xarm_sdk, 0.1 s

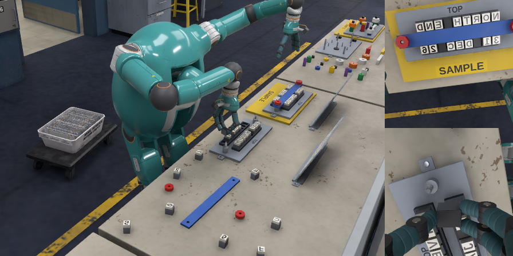R 386 -35 101, -1 -1 -100, -100 3 1, 21, tips 0 -19 146, 12 19 147, -12 19 147. L 276 517 248, 0 0 -100, 3 -100 0, 126, tips 0 75 145, 12 -74 147, -12 -74 147. Base. Camera 1284 -1199 954, -58 63 -51, 72 70 4
right.set_servo_cartesian([385.6, -35.2, 100.8, 179.4, -0.5, -91.7])
right.set_gripper_position(143)
right.move_thumb(0.0, -19.3, 145.6)
right.move_index(11.5, 19.4, 146.7)
right.move_middle(-11.5, 18.6, 147.0)
left.set_servo_cartesian([275.9, 516.8, 247.7, -180.0, -0.2, 1.5])
left.set_gripper_position(850)
left.move_thumb(0.0, 75.1, 145.4)
left.move_index(11.5, -74.1, 146.5)
left.move_middle(-11.5, -74.1, 146.5)
base.move(0.0, 0.0, 0.0)

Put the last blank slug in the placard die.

right.set_servo_cartesian([369.3, 26.6, 100.8, 179.4, -0.5, -82.7])
right.set_gripper_position(42)
right.move_thumb(0.0, -8.8, 142.0)
right.move_index(11.5, 12.5, 144.8)
right.move_middle(-11.5, 9.6, 144.0)
left.set_servo_cartesian([276.0, 516.8, 247.9, -180.0, -0.3, 1.5])
base.move(0.1, -0.1, 0.0)
